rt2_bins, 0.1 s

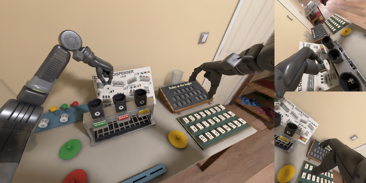R 491 -194 343, 16 5 -99, 92 36 17, 89, tips 15 -6 125, 24 98 126, 6 99 126, -10 40 66, -22 39 59. L 537 224 301, -1 4 -100, -54 84 4, 0, tips 14 -40 124, 16 -53 125, 7 -45 63, -10 -43 56, -22 -42 51. Base. Head 8 32. Camera 123 12 571, 80 11 -59, 13 -99 -1

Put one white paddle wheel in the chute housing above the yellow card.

0 128 128 128 128 128 128 18 128 128 128 128 128 128 128 128 128 128 128 128 128 128 128 131 110 128 124 126 128 255 128 128 128 128 128 128 128 128 128 128 128 128 128 128 128 128 128 128 128 128
